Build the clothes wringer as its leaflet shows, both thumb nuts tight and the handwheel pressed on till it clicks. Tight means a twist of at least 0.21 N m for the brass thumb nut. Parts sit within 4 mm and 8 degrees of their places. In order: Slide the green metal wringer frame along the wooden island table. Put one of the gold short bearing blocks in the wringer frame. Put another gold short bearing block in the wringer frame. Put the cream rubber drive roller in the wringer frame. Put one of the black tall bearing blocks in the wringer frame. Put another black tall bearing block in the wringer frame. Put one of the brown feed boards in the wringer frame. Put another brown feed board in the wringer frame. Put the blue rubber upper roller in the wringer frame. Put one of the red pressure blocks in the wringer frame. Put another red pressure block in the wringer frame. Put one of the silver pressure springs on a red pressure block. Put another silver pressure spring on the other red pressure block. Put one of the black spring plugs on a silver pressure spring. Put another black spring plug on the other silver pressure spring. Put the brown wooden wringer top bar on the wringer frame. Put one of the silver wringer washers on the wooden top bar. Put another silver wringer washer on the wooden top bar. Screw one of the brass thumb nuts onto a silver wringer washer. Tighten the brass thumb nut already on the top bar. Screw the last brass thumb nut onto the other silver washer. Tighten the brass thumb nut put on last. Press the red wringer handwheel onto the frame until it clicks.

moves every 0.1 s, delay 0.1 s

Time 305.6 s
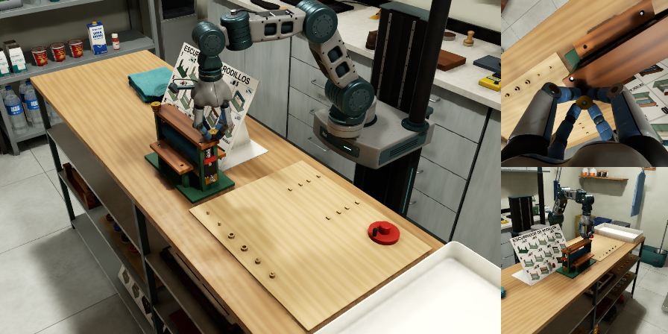C534 R471666539500600500564500577023t500479657i521500658m500521657r479500657e539599566

Rt500509496i485499493m500487494r515499493
Rt500506498i490499496m500492497r509499496
R500499500500498500500t500502499i497500499m500497499r503500499
R500499500500496500500t500499500i501500500m500501500r499500500
R500500500500492500500t500497500i503500500m500503500r497500500
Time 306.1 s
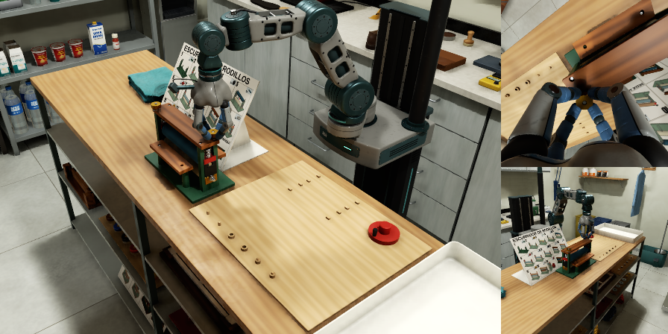C534 R471666539500600500562500578024t500479657i522500658m500522657r478500658e539599566

R500500500500487500500t500495499i505500499m500505499r495500499
R500500501500479500500t500494500i507500499m500507500r494500500
R500500501500469500500i505500499m500504500
R500500500500456500500e500500500
